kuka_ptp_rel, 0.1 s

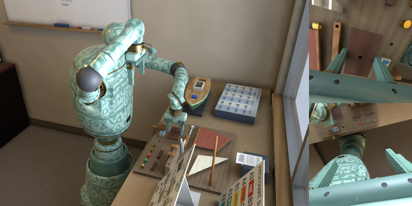R joints 148 47 -86 113 -97 143 -160, 303 -200 1278, 0 0 -100, 0 -100 0, 110. L joints 91 2 -93 84 -129 104 -40, 448 -57 912, 0 0 -100, -100 1 0, 59. Torso joints 306. Base. Camera 752 -1245 1800, -29 82 -50, 94 33 -1

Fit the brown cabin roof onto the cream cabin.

R: PTP_REL {A1 0.01, A2 0.10, A3 -0.02, A4 0.05, A5 -0.02, A6 0.02, A7 -0.06}
L: PTP_REL {A1 0.91, A2 3.56, A3 0.60, A4 3.30, A5 0.34, A6 1.00, A7 -0.83}
L: GRIP(48.9)
